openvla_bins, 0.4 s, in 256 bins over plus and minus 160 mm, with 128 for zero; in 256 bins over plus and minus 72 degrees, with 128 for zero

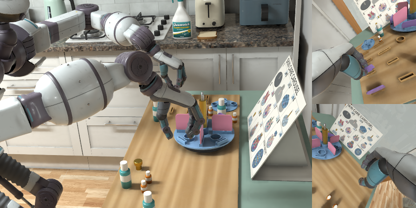R 68 80 1248, 7 90 42, 99 -13 10, 38, tips 21 29 153, 34 87 155, 9 87 155. L 81 -77 1897, 14 90 42, -97 5 22, 0, tips 21 -47 153, 34 -67 154, 9 -67 154. Base. Camera 821, -8 -90 -42

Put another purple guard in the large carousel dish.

128 128 128 128 128 128 81 128 128 128 128 128 128 128 128 128 127 118 115 128 126 127 1 128 128 128 128 128 128 128 128 128 128 128 128
